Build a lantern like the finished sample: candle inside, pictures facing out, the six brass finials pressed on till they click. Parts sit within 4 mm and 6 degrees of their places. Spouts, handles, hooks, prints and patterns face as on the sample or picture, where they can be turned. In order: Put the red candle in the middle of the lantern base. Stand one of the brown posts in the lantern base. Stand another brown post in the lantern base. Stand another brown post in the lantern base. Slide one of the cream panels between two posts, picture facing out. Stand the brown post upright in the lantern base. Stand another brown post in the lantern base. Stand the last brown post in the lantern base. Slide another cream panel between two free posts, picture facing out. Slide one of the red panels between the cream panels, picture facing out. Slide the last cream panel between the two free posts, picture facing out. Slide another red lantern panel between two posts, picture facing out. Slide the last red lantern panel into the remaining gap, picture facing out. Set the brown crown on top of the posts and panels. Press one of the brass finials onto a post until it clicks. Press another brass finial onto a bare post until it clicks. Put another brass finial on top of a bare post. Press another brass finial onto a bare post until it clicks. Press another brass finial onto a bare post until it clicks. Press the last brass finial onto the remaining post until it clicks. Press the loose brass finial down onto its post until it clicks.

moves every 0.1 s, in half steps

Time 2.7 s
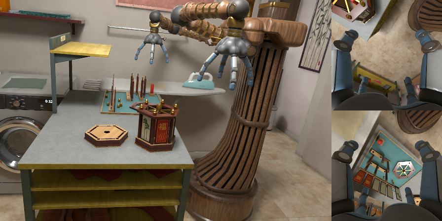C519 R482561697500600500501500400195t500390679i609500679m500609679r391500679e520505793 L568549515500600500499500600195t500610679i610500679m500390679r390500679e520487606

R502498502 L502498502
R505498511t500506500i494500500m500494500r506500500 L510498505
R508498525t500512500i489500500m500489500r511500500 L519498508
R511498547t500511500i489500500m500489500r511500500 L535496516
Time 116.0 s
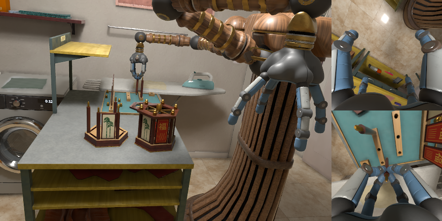C519 R458597709500600500432500574009t500486678i514500678m500514678r485500678e562525725 L572548394500600500498500600195t500610679i610500679m500390679r390500679e501482468

hold
R502484498
R502468498
R502454498
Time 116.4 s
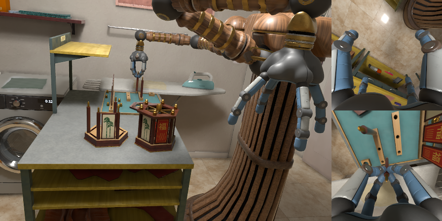C519 R458594709500600500432500574009t500486678i514500678m500514678r485500678e562524725 L572548395500600500498500600195t500610679i610500679m500390679r390500679e501482468

R503448494e492470497
R504450482
R501452466
R502456438500502500500
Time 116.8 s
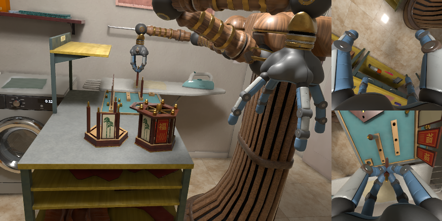C519 R458582703500600500433500574009t500486678i514500678m500514678r485500678e561518724 L572548395500600500498500600195t500610679i610500679m500390679r390500679e501482468

R505462414500504500500e475476489
R504472400e469478487
R503482392500502500500e461488484
R503492390500504500500e459500484
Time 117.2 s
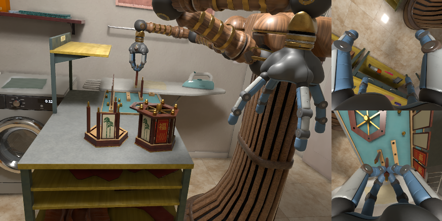C519 R459577681500600501435499576009t500486678i514500678m500514678r485500678e556514722 L572548394500600500498500600195t500610679i610500679m500390679r390500679e501482468

R505498392e456504481
R505502392498502500500e450502477
R503504392498502500500e445502472
R503504392498502500500e443504470
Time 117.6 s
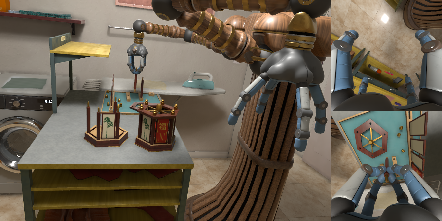C519 R459578656500600501436499577009t500486678i514500678m500514678r485500678e546514717 L572549394500600500498500600195t500610679i610500679m500390679r390500679e501482468

R505504392498504500500e441498466
R505504392
R505504392498502500500
R505504392498502500500e433502451
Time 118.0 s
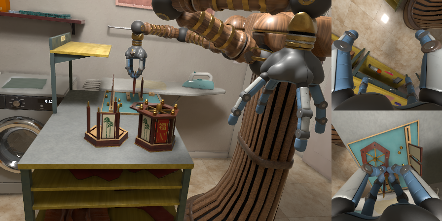C519 R460579632500600500438500579009t500486678i514500678m500514678r485500678e533514709 L572549394500600500498500600195t500610679i610500679m500390679r390500679e501482468

R505504394500502500500e435498449
R505504394500504500500e435500445
R505504394e436506441
R503504392498502502500e436504435
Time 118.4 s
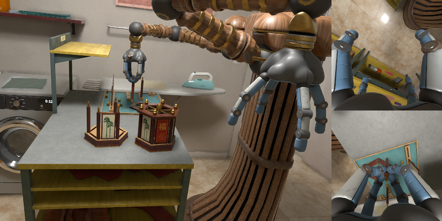C519 R461581608500600501440499580009t500486678i514500678m500514678r485500678e519513697 L572549394500600500498500600195t500610679i610500679m500390679r390500679e501482468

R503506394498502502500e439502431
R505504394498502500500e439504425
R505504394498504500500e442504422
R505504394i468499477m502468477e446506420
